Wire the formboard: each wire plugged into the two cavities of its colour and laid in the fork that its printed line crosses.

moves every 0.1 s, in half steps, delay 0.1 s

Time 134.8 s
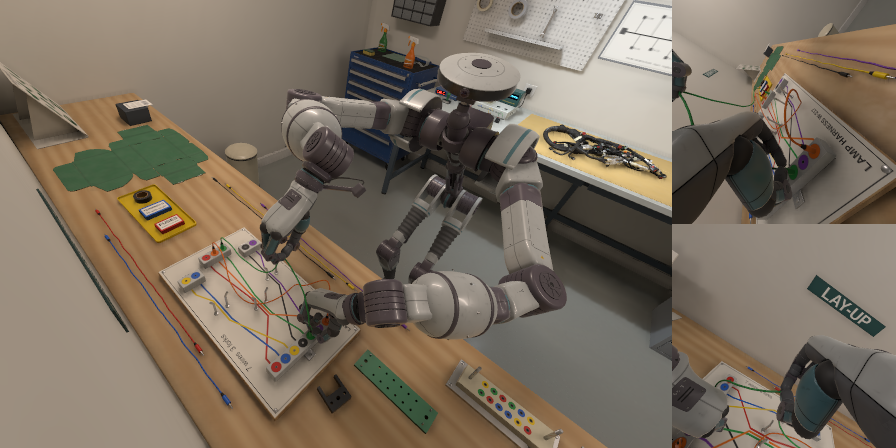C541 R487627361491599490433486427000t524550634i528564635m509555578e486598498 L507676343471593476573506432000t523452632i527430635m509445583e645645364

L504484497499500502500t500512501i498489500m500500508
L505480507494500506500t500505500i499496500m500500505
L510474515490498515500m500500502
L519468519485498524500e568506491
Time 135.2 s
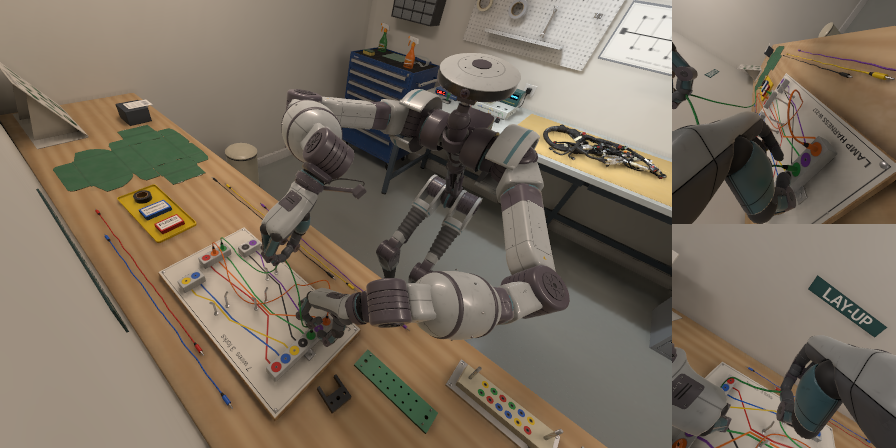C541 R487627361491599490433486427000t524550634i528564635m509555578e486598498 L508672343468591474573506432011t524464633i526419635m509446594e649645363

L524462522483498527500m500500499
L521466520485498524500m500500499
L515478515491498518500
L506490506
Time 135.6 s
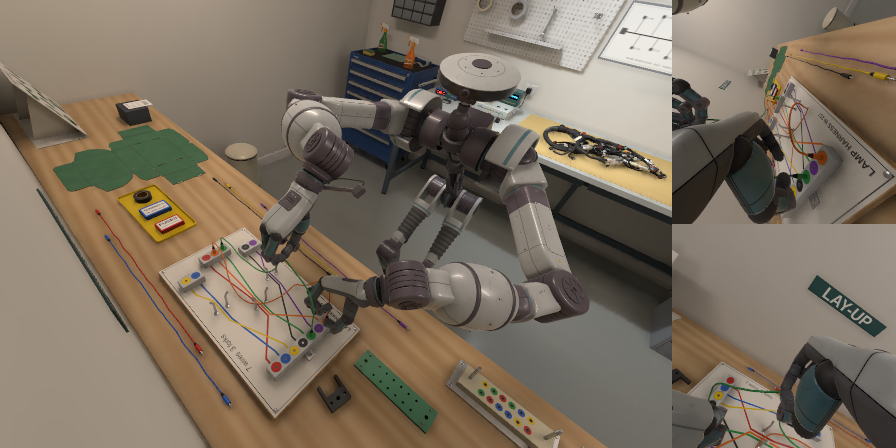C541 R487627361491599490433486427000t524550634i528564635m509555578e486598498 L512664346454581463573511433011t524463633i526420635m509446593e662646362

hold
hold
hold
hold
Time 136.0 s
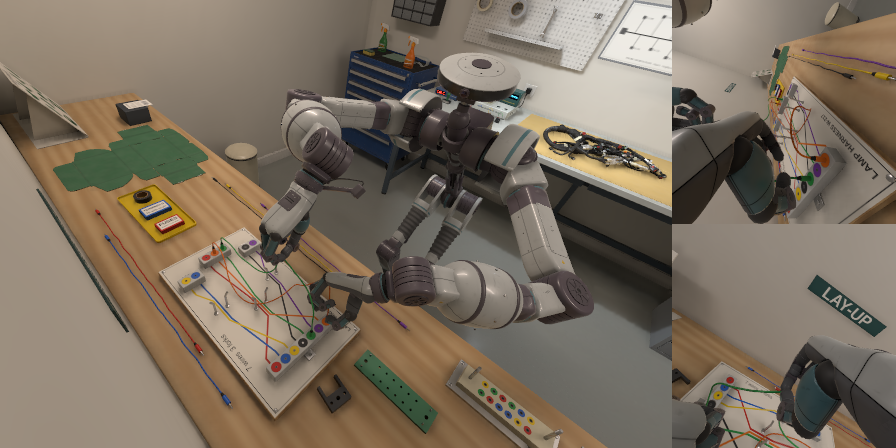C541 R487627361491599490433486427000t524550634i528564635m509555578e486598498 L512664347452580463573512433011t524463633i526420635m509446593e663647362

Li500500501
Lt501503505i499495507
Lt500517516i496480517
Lt502535520i496463518
Lt501541514i498463510
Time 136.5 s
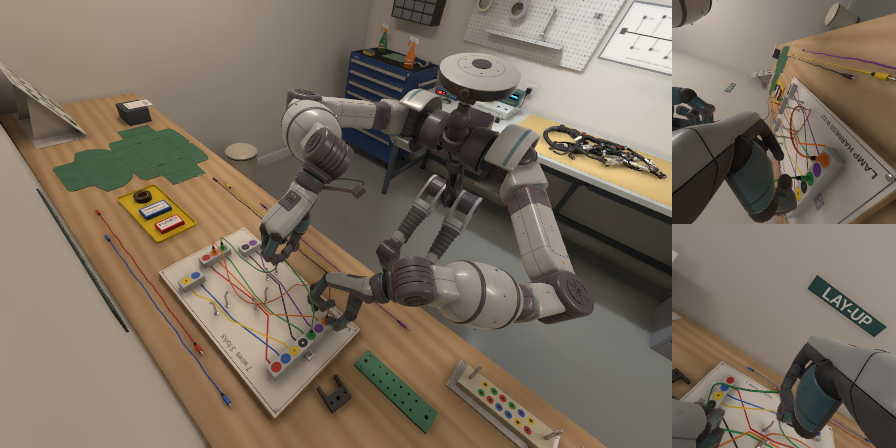C541 R487627361491599490433486427000t524550634i528564635m509555578e486598498 L512664347452580463573512433028t525474644i523406649m509446593e663647362

Lt499532504i500473500
Lt496517498
Lt496507498
hold
